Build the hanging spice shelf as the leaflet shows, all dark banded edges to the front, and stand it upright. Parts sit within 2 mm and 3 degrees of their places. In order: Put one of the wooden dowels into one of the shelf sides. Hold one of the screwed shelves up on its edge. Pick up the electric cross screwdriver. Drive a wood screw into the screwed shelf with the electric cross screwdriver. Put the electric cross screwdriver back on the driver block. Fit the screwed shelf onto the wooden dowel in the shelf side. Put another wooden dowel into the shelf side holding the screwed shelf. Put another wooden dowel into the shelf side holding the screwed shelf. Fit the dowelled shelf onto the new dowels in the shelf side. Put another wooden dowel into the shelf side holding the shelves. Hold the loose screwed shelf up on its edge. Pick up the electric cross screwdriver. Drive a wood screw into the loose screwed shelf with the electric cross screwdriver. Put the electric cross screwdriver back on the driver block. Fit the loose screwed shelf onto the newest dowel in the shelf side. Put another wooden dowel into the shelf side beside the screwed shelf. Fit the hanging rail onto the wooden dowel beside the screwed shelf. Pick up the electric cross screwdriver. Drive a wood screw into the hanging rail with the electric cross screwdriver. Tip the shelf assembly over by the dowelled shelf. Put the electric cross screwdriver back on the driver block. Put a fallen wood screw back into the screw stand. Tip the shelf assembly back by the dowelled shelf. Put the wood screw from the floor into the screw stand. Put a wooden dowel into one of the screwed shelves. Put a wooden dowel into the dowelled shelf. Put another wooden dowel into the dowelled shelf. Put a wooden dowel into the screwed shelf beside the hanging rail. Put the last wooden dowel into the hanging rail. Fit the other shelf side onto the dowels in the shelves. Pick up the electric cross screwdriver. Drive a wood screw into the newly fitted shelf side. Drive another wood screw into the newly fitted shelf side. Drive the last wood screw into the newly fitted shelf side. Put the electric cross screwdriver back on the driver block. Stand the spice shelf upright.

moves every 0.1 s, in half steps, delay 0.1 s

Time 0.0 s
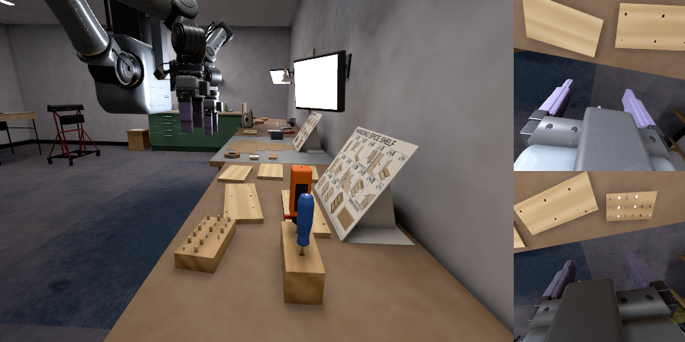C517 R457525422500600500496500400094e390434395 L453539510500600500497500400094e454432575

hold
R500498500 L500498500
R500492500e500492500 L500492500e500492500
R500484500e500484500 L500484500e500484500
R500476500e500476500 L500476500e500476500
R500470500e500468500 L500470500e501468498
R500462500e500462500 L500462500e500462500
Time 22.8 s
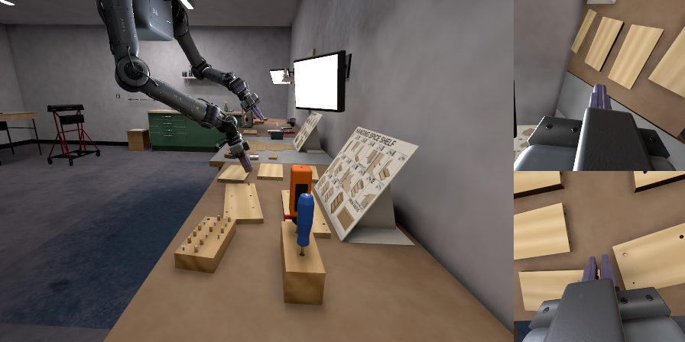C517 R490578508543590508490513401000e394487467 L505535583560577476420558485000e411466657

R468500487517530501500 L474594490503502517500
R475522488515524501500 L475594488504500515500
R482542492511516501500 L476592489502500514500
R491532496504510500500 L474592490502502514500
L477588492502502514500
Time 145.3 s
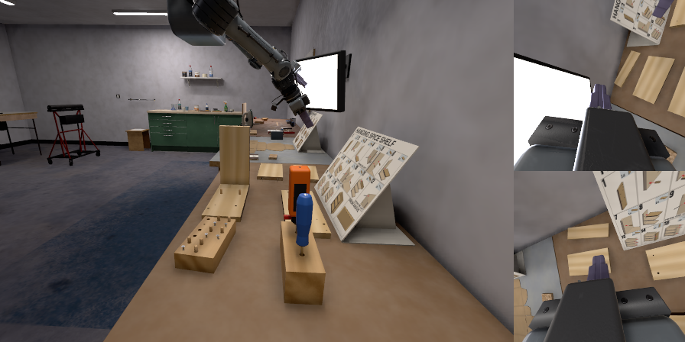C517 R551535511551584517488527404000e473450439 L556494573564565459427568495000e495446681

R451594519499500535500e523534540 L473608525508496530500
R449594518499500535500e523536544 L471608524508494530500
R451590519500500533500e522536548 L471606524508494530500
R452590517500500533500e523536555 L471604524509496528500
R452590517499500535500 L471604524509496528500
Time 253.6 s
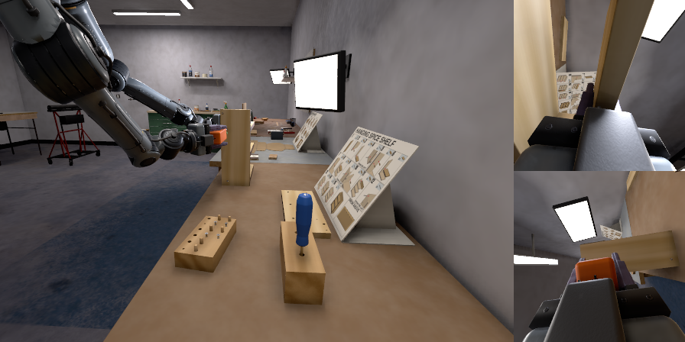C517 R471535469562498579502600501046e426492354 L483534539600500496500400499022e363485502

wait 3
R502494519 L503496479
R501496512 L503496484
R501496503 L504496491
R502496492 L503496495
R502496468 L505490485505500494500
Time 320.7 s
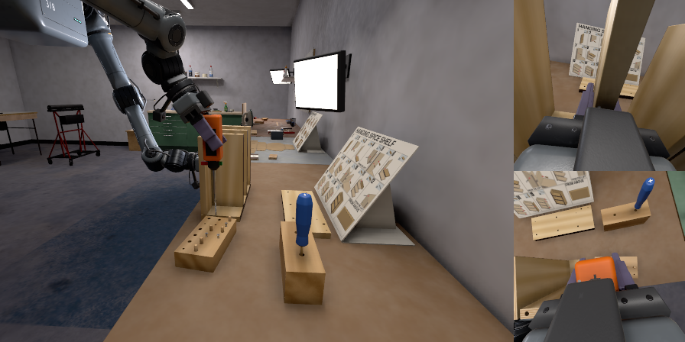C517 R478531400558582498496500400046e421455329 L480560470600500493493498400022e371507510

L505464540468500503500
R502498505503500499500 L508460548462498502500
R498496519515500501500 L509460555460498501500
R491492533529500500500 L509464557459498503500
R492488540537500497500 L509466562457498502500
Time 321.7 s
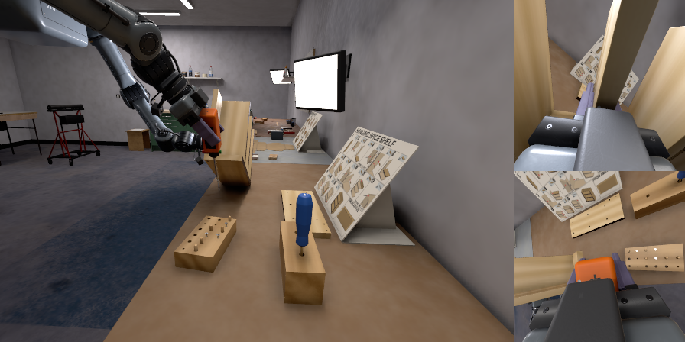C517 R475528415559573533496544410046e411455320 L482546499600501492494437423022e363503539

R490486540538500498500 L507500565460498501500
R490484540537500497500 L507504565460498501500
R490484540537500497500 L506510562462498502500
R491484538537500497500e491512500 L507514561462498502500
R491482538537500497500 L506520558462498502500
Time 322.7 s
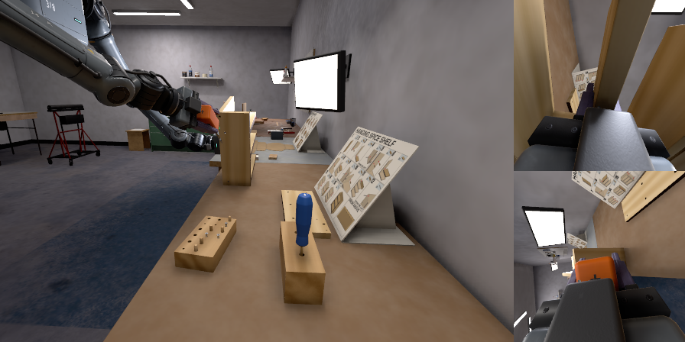C517 R469520437562533571498591459046e404466321 L485555533600500492499401485022e360503542

R490482535536500499500 L505536537468498503500
R489482537535500496500 L508530535475498502500
R490484549534500498500e503544537 L507514523488498501500
R496488560529500498500e508550548
R499494568521500499500e510550553
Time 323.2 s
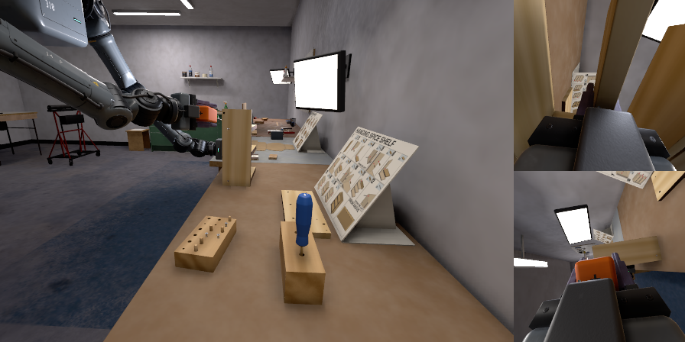C517 R467516449562508578500600490046e404478330 L485562539600500492500400506022e364504538

R500498566e512540550
R501496540504500500500e510520531
hold
R500500500500500500500
hold
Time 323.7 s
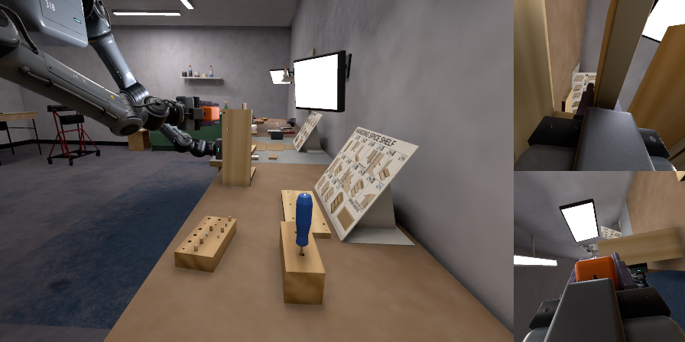C517 R467516458562504578500600495046e406484337 L485562539600500492500400506022e364504538

R502498501
hold
R502498501
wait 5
R501498503
hold
hold
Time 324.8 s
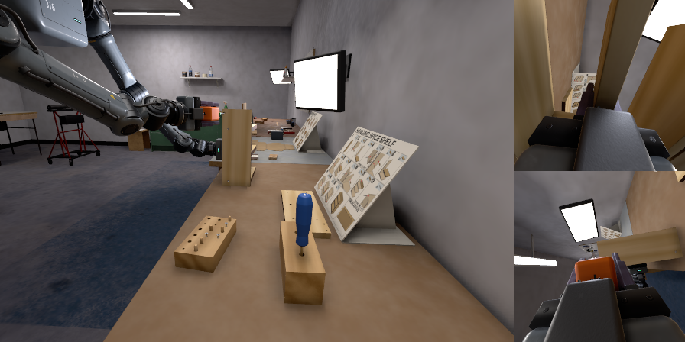C517 R467516458562504578500600495046e406484337 L485562539600500492500400506022e364504537

R502496501
hold
hold
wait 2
Le496504494
hold
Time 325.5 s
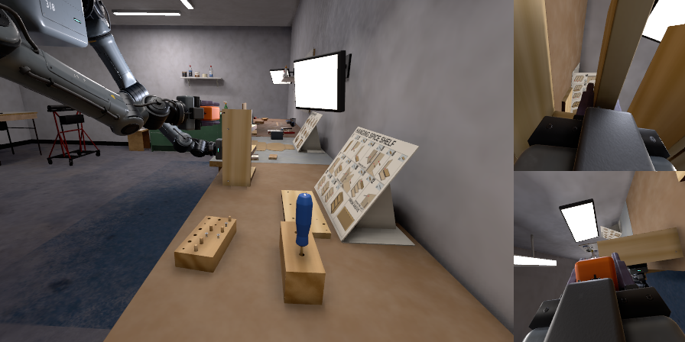C517 R467516459562504578500600495046e406483337 L485562539600500492500400506022e363504537

hold
hold
L504500506500498500523
L497500507
L465500508
L427500510
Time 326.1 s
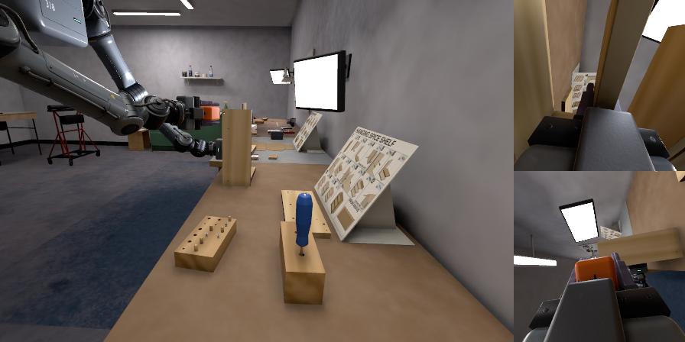C517 R467516458562504578500600495046e406484337 L485562539600499493500400506022e360504538

L403502510
L410500509503502499500
L438484506510508493500
L458472509519516491500
L475464510525520490500
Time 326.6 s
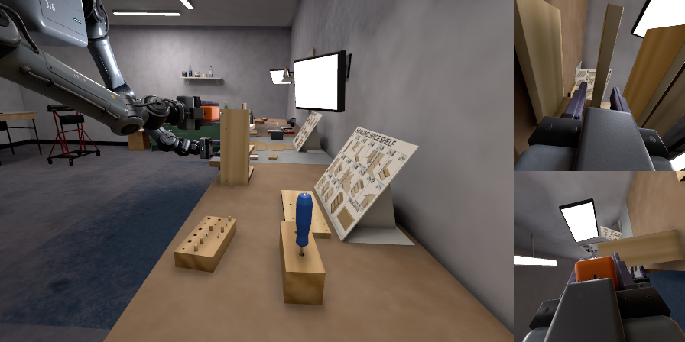C517 R467516458562504578500600495046e406483337 L463560542599498489498400500045e341502548

L485460513526522488500
L491460509527524489500
L490460511527524489500
L489460510527524489500
R500500500 L489462510527522489500
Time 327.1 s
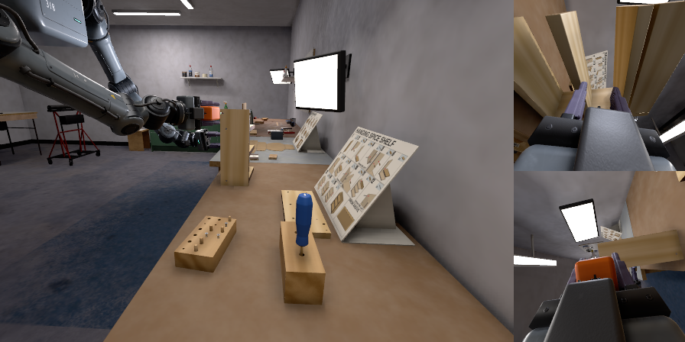C517 R467516459562504578500600495046e406483337 L459549545594493467485404477045e341493561

L488462512528522487500
L489462510528524487500e517456543
L488462512527524489500
L490462513527524489500
L488464512527524489500
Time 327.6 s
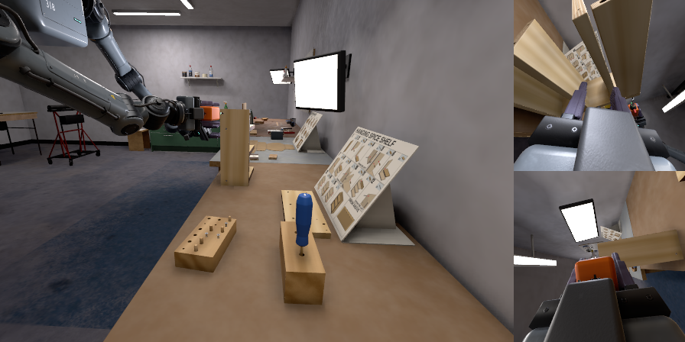C517 R467516459562504578500600495046e406483337 L456539548584495446467416457045e344481573

L488464512527524489500
L488464512527522489500
L488464512526522488500
L487464514527524489500
L487464514527524489500
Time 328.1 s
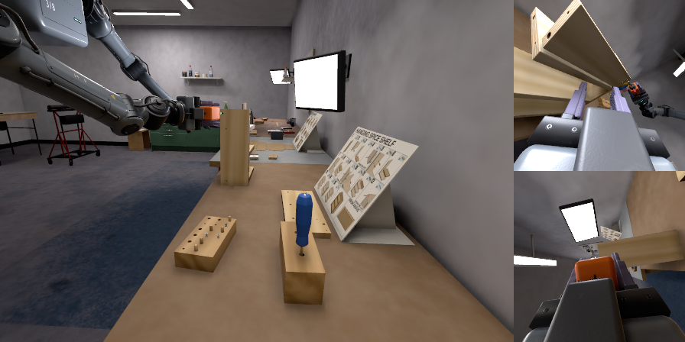C517 R467516459562504578500600495046e406484337 L452529551570503429448433447045e347467581

L487464514527524489500
L486466511527524489500
L487466514527524489500
L489468515525522490500
L494480508516512494500
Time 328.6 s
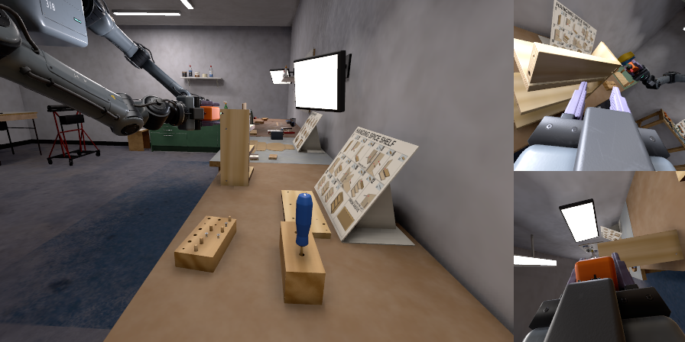C517 R467516459562504578500600495046e406484337 L448519555554516417429455445045e350452587

L497494501505504498500
hold
hold
hold
hold
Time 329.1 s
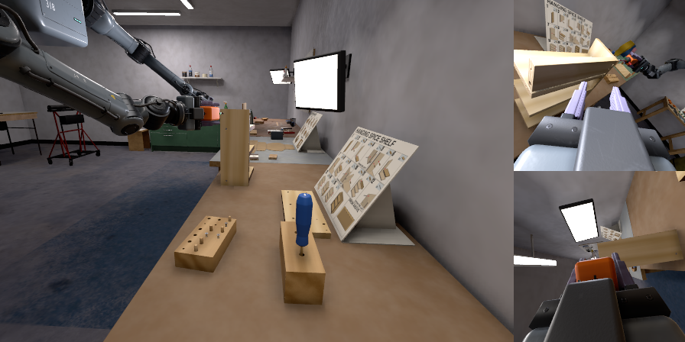C517 R467516459562504578500600495046e406483337 L448518556551519416427459446045e350451588

L495486506513510495500
L490470513525520490500
L489464519527522489500
L489470515527524489500
L491472509528524491500
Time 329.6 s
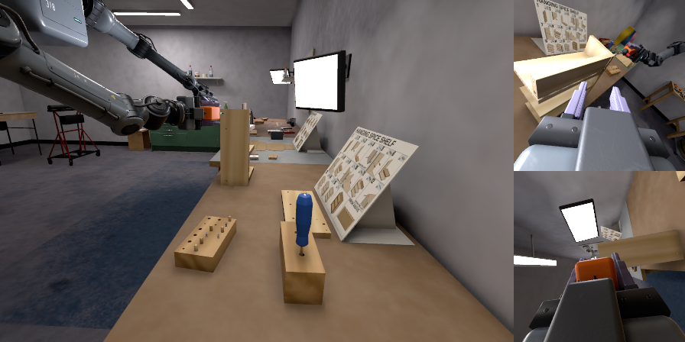C517 R467516459562504578500600495046e406484337 L445512558541530414417473451045e352441589

L497474505530524492500
L503480499530524492500
L507484494531522495500
L514488489532522497500
L519492483532522497500
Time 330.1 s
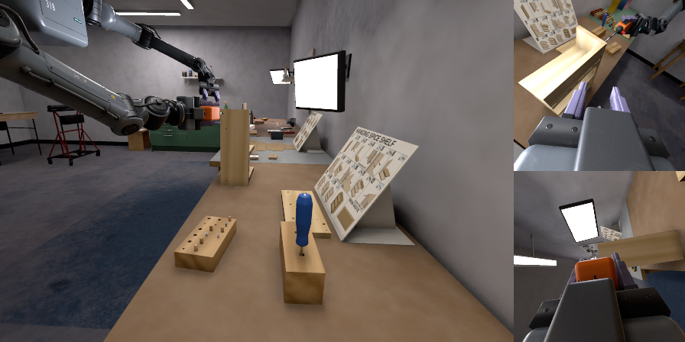C517 R467516459562504578500600495046e406484337 L446506559526552419407492464045e360432589

L526498477531522499500
L529504472533520500500
L535506468533520500500
L537510464532520502500e566470473
L539510463532518502500
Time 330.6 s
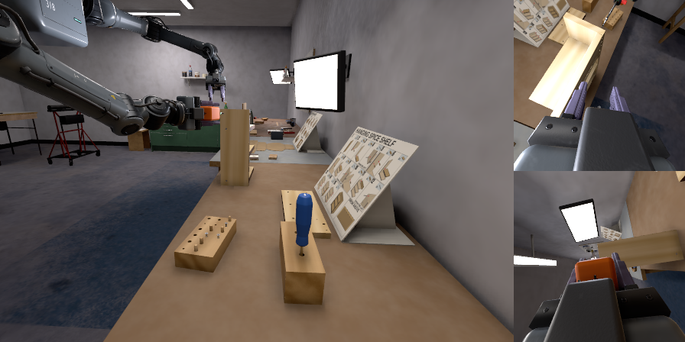C517 R467516459562504578500600495046e406484337 L453507552512574434401500483045e375425584

L541508464534518503500
L539510463534518503500
L541510464532518502500
L540510466532518502500
L538506467532516502500
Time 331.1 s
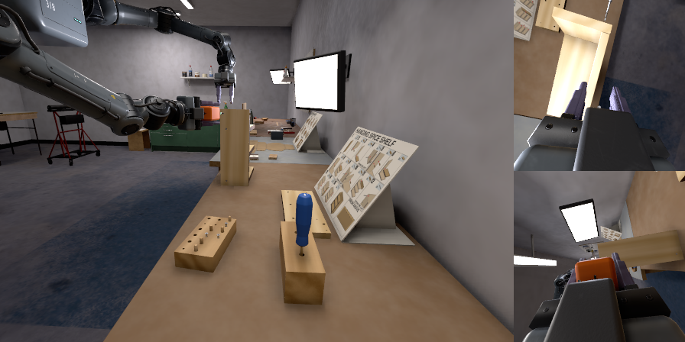C517 R467516459562504578500600495046e406484337 L464510542501591459400501501045e394418572

L523502480520510500500
L508502493
L499502502502500501500
hold
hold
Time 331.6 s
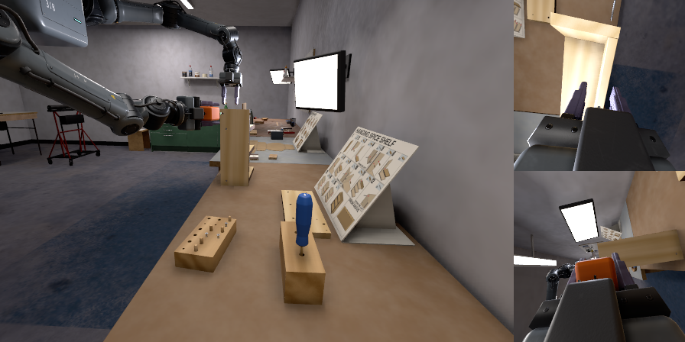C517 R467516459562504578500600495046e406484337 L468510538498596471400500507045e400416568

hold
hold
L492516494498498499500
L485532491
L485542489
L493544486
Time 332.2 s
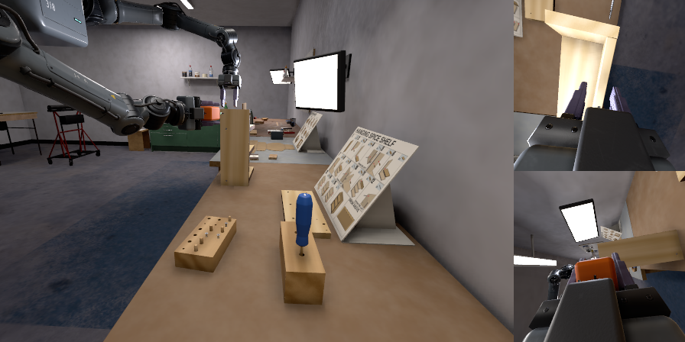C517 R467516459562504578500600495046e406484337 L466515537498595470400500506045e399420569

L497548483e510518493
L499548484
L501538487
L500528491
L500514496
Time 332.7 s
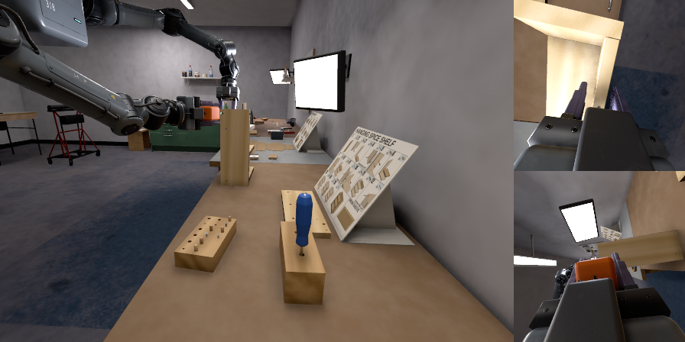C517 R467516459562504578500600495046e406484337 L465527533498595470400500506045e401425567

hold
L502500501
L502500501500498500460
L500500500500498500460
L500500500500500500460
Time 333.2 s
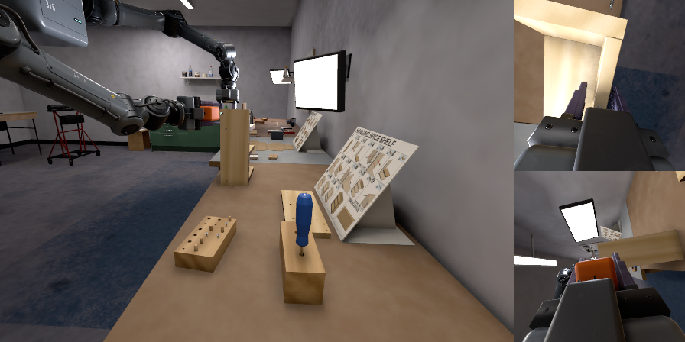C517 R467516459562504578500600495046e406484337 L465528533499595470400500505045e401426567

L500498500500502500461
hold
hold
hold
hold
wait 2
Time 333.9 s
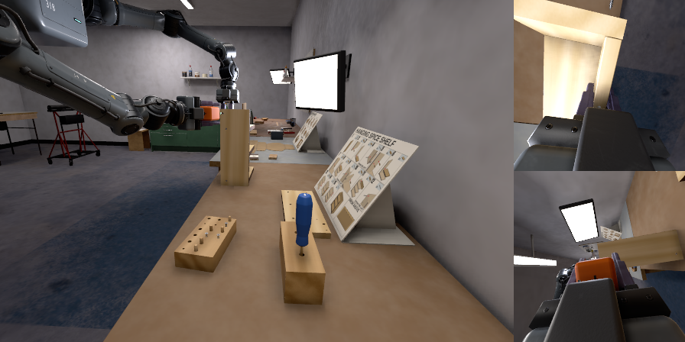C517 R467516459562504578500600495046e406484337 L465528532498596471400500506022e401425567

hold
hold
L502498501
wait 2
R495496506
R488494512
hold
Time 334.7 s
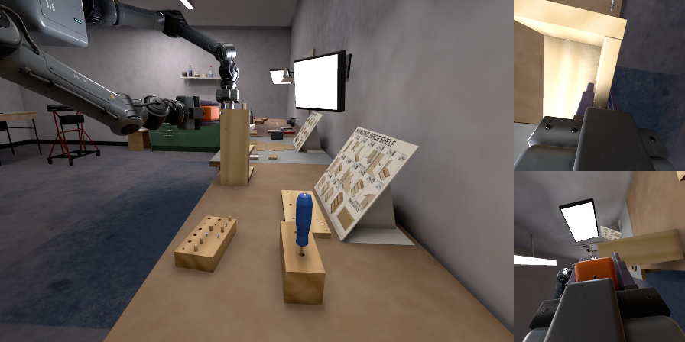C517 R465515460562504578500600495046e406484338 L465528532498596471400500506022e401425567

hold
R500498500
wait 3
R502498501
hold
hold
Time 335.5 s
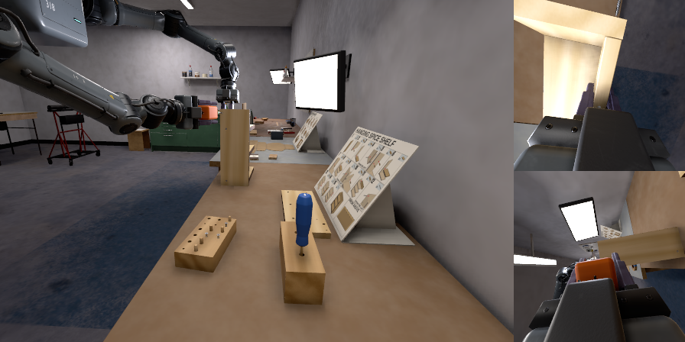C517 R465515460562504578500600495046e406484338 L465528533498596470400500506022e401425567

R502498505
R503500512
R503500512
R502498510
R500498509
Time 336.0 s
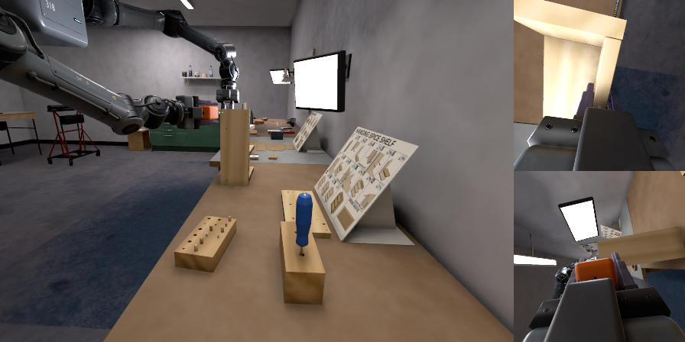C517 R465516462562504578500600495046e406485340 L465528532498595470400500506022e401425567

R502500510
R501500512
R501500516
R500500520
R500500524
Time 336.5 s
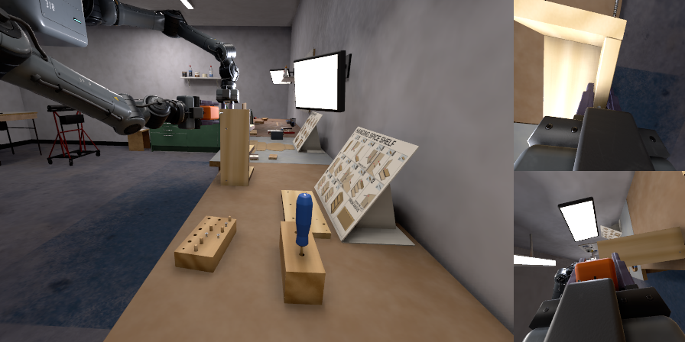C517 R466516464563505578500600494046e407487341 L465528533498595470400500506022e401425567

hold
L503496493
L502498496498498499500
hold
hold
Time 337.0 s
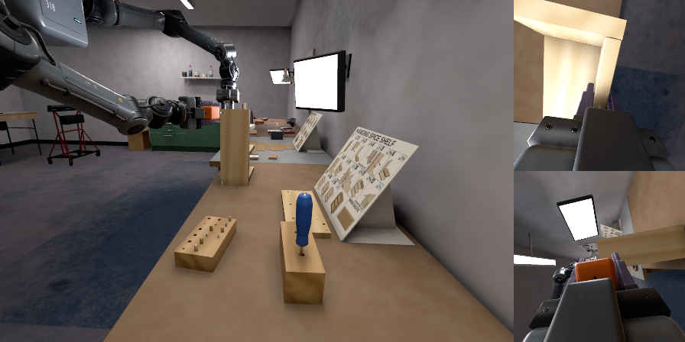C517 R466516467562504578500600495046e407487343 L465528533498596471400500506022e401425567

hold
R501498498
hold
R501498498
hold
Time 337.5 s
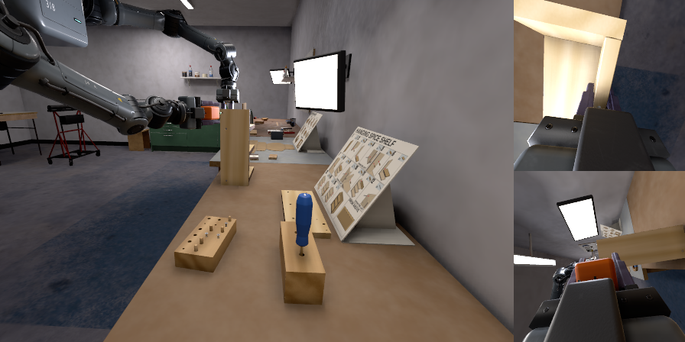C517 R466516466562504578500600495046e407487343 L465528533498596471400500506022e401425567

hold
hold
hold
R501500503 L503498495
R501500507 L503498493
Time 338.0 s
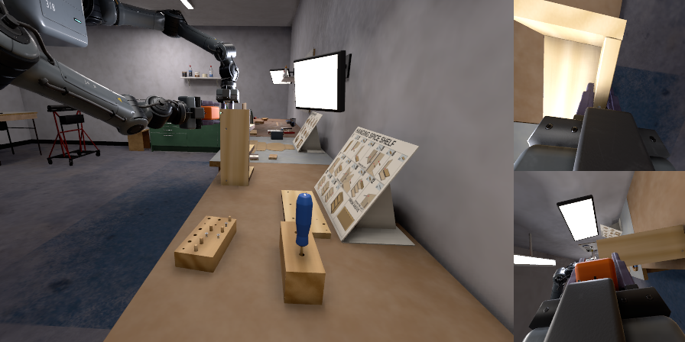C517 R466516466562504578500600495046e407487343 L465528533498596471400500506022e401425567

R501498512 L502498492
R502498510 L502498490
R502500510 L503498488
R502500510 L503498488
R501498507
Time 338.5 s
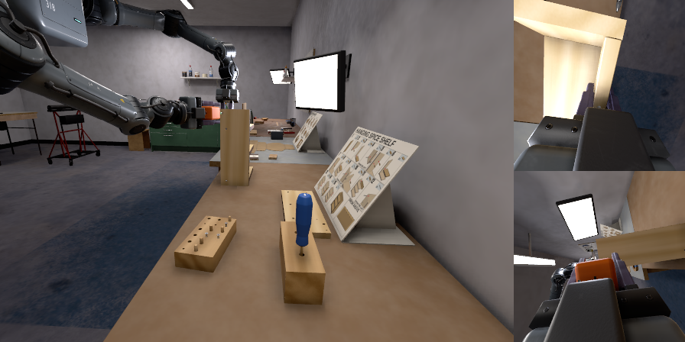C517 R466516470562504578500600495046e408489346 L465528532498596471400500505022e401425567

hold
R503498499
hold
hold
R500498500
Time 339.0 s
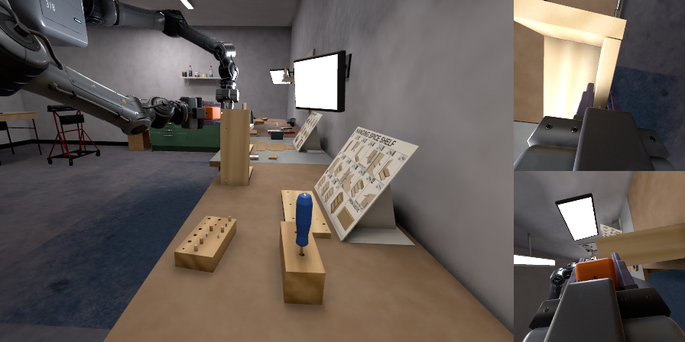C517 R466516470562504578500600495046e408489346 L465528532498596471400500505022e401425567

hold
R502498501
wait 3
R500498500
hold
hold
L504500491
R502498501
hold
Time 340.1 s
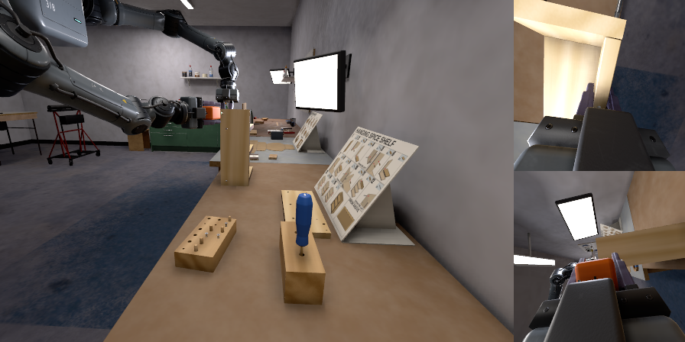C517 R466516471562504578500600495046e408489347 L465528532498596471400500505022e401425567

hold
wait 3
R502500501
hold
hold
hold
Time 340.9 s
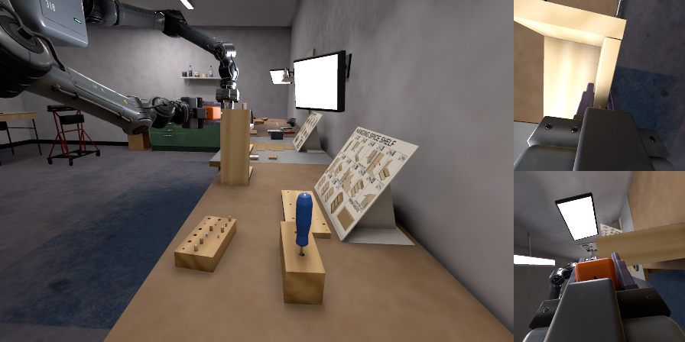C517 R466516472562504578500600495046e408490347 L465528532498596471400500505022e401425567

R501498498
hold
hold
R502498501
L502500490
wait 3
R503498499
hold
hold
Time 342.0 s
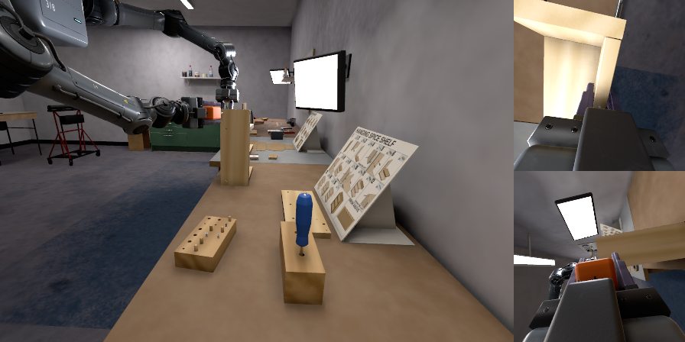C517 R466516472562504578500600495046e408490347 L465528531499596471400500505022e401425567

R500500500
hold
hold
R503498499
R502498501
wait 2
R502498514e508502515 L503498488
R504500529e511506527
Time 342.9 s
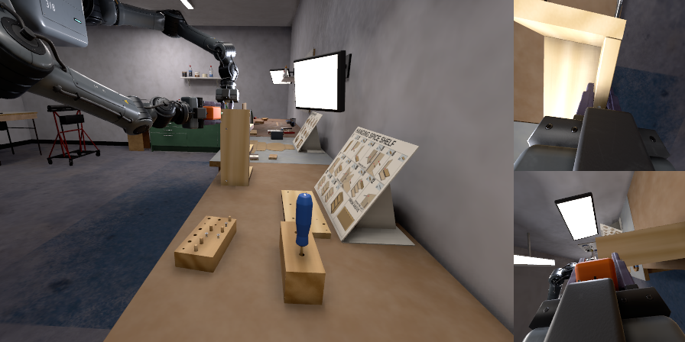C517 R466516472562504578500600495046e408490348 L465528532499596471400500504022e401425567

R502498528 L503498484
R500498524
hold
hold
hold
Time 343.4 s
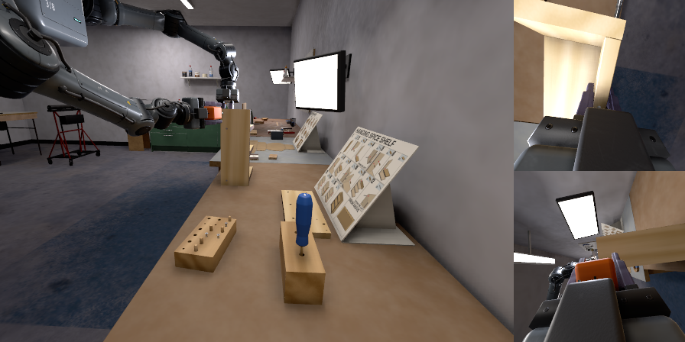C517 R466517474562503578501600495046e409490349 L465528532498596471400500504022e401425567

hold
hold
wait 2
R501498512 L502498486
R500498504 L504498491
R500496496 L504498495
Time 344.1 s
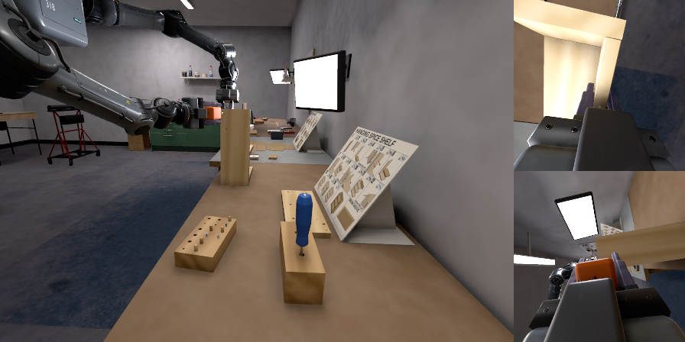C517 R466517474562504578500600495046e409490349 L465528532499596471400500505022e401425567

R501496485 L504498502
R500496458
R499496431497500501500 L504498506
R501502423487498500500e497456435
R507510428475498502500e503446437
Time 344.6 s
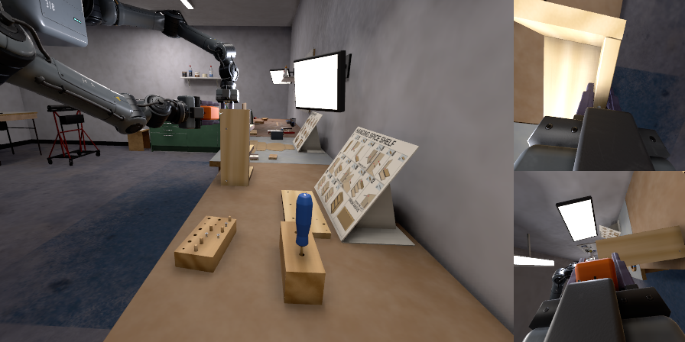C517 R465517461562508578499599490046e407484338 L465528532498595470400500506022e401426567

R512516433466500502500e502446444
R510518436464500501500e502446453
R510518436464500501500
R512518437462500502500
R512518437462500502500
